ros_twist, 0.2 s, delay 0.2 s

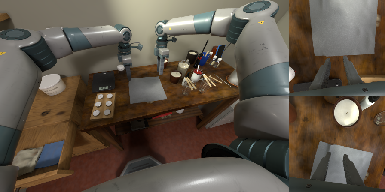R 667 -273 250, -12 -1 -99, -99 0 12, 37. L 666 -47 249, 0 0 -100, -100 0 0, 37. Base. Head -14 50. Camera 132 -20 676, 61 -16 -77, -25 -97 0

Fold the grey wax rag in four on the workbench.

right_twist: {linear: {x: -0.086, y: -0.005, z: -0.001}, angular: {x: -0.01, y: -0.19, z: 0.00}}
right_gripper: {position: 0.040}
left_twist: {linear: {x: -0.086, y: -0.003, z: 0.001}, angular: {x: 0.00, y: 0.00, z: 0.00}}
left_gripper: {position: 0.040}
cmd_vel: {linear: {x: 0.000, y: 0.000}, angular: {z: 0.00}}
head: {pan: 0.00, tilt: 0.00}
